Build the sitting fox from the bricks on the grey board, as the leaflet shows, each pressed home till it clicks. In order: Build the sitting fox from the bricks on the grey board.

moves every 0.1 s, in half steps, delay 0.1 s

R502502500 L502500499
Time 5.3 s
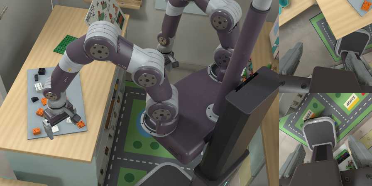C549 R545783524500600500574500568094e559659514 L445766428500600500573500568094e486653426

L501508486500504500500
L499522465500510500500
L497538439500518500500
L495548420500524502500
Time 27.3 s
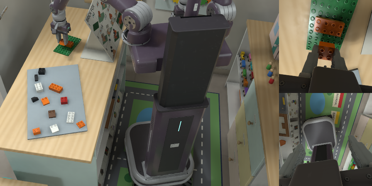C549 R577783618500600500598500518094e585659602 L414812607500600499594499465030e451703583

hold
hold
hold
L502502499
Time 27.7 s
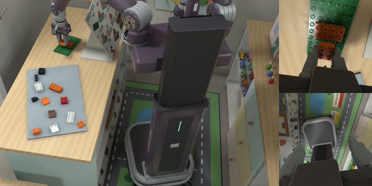C549 R577783618500600500598500518094e585659602 L414814608500600500593500463030e451703583

hold
L502502499
hold
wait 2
L503512497498498501500
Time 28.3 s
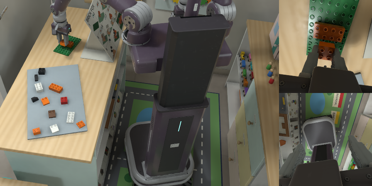C549 R577783618500600500598500518094e585659602 L414814608500600500593500464030e451704583

L503522495
L503526497500498502500
L502524500500500502500
L501518502
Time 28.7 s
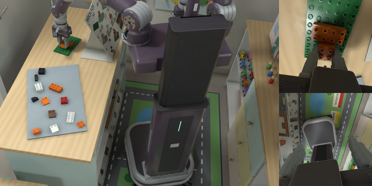C549 R577783618500600500598500518094e585659602 L414819608500600498593500464030e451708583

L504514501
hold
L502502499
hold
hold
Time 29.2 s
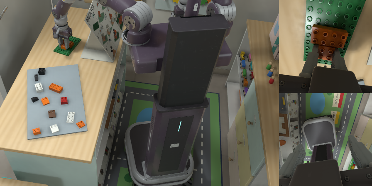C549 R577783618500600500598500518094e585659602 L414820608499600499593500464030e451710584

L502506499
L502514499
L502520499
L500520498
L502520499
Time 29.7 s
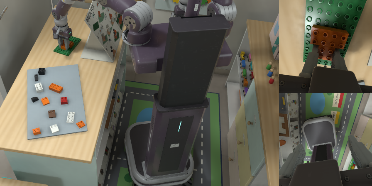C549 R578783618500600501598500518094e585659602 L414821608500600499593500464030e451711584

hold
hold
L500504500500500500510
L500504498500500502509
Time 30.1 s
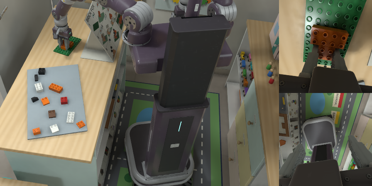C549 R578783618500600500598500518094e585659602 L414822608500600499593500464040e451711583

L500500498
hold
hold
hold
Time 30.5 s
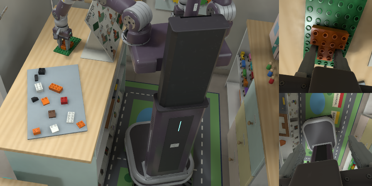C549 R577783618500600500598500518094e585659602 L414822608499600499593501464039e451710584

hold
hold
hold
hold
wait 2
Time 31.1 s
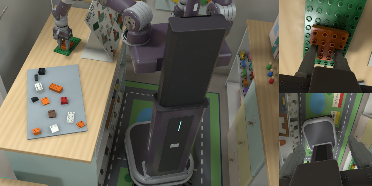C549 R577783618500600500598500518094e585659602 L414822608499600499593501464039e451710584

L500500500
hold
hold
hold
L501474496500500498500
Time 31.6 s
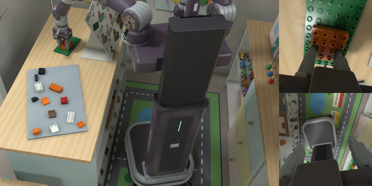C549 R577783618500600500598500518094e585659602 L414822608499600499593501464039e451711584

L499450489501498496500
L485446461502492499500
L472458431500484500512
L462476412500480500500
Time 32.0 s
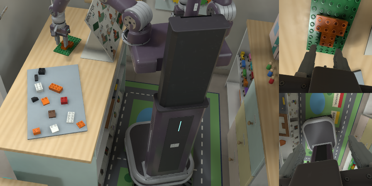C549 R577783618500600500598500518094e585659602 L411811600500600500595500470045e449700578

L460494405500480500500
L458502403500478500500
L458502403498478500500
L459502401498478500500
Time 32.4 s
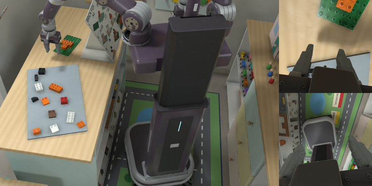C549 R577783618500600500598500518094e585659602 L402811580501600500599499485051e443699565

L460502403498478500500
L463506410500480502500
L468512422500484502500
L478520449498488501500
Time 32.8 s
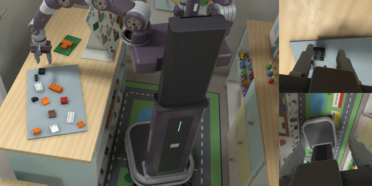C549 R577783618500600500598500518094e585659602 L394812561501600501600499500051e438702553

L490524475498492501500
L498516491
hold
L502500499500500500500
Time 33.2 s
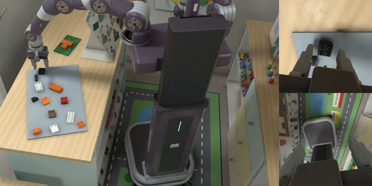C549 R577783618500600500598500518094e585659602 L392815558500600500600500503051e438706552

hold
hold
L502502499500500500496
L502506499
L500510498
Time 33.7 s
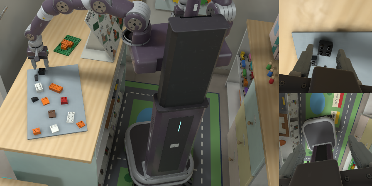C549 R577783618500600500598500518094e585659602 L392815558501600500600499503047e438706552

L500512498
L502512499
L502512499
L500512498501500502500
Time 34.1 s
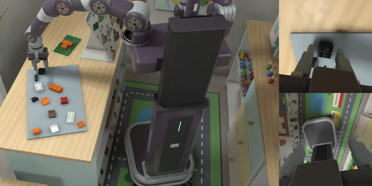C549 R577783618500600500598500518094e585659602 L392818558501600500600499503047e437709551

L500510498
L502512499
L502512499
L502510499
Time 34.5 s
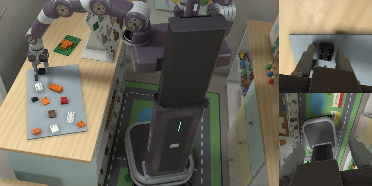C549 R577783618500600500598500518094e585659602 L392821558500600500600500503047e437711551

hold
hold
L502498499500498500460
L502500499500498500460
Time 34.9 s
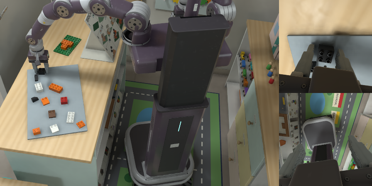C549 R577783618500600500598500518094e585659602 L392821558500600500600500504047e437711551

L500500498500500500460
L500500498500500500490
L502500500500500500490
L502500500500500500490
